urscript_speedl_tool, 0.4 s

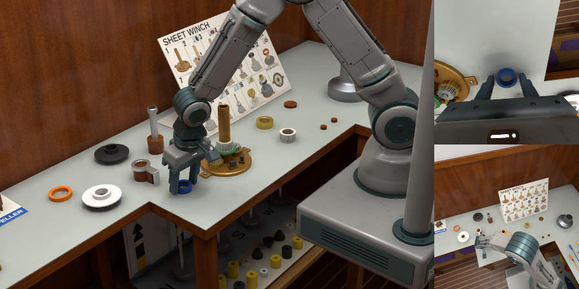R -114 789 1225, -16 98 14, -70 -1 -72, 53. Base. Camera 806, -2 49 87, 100 4 0

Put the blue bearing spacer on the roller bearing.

speedl(in_tool([-0.002, 0.000, 0.000, 0.01, 0.16, 0.00]), a=5)
rq_move(116)
set_base([0.000, 0.000, 0.000])
